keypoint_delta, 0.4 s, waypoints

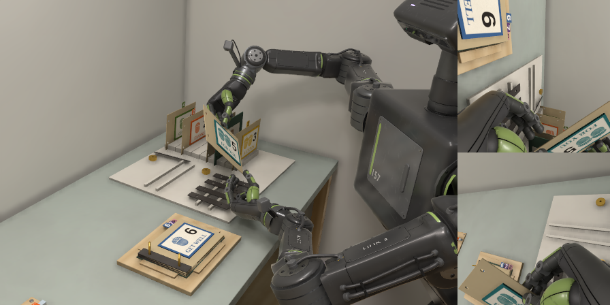R 11 466 1168, 7 45 -89, -81 55 21, 0, tips 15 41 124, 24 53 125, 7 53 125, -10 43 56, -22 42 51. L 66 565 1057, -14 -39 91, 80 -59 -13, 18, tips 15 -30 125, 24 -63 125, 6 -63 125, -10 -40 66, -22 -40 59. Base. Camera 1528, 3 42 90, 100 -7 0

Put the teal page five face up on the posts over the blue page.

R500500501t502515494i498492497m499492496r500499500l500500500 L495486539495503500507494499t500493500i500505500m500505500r500500500l500500500 B500500500
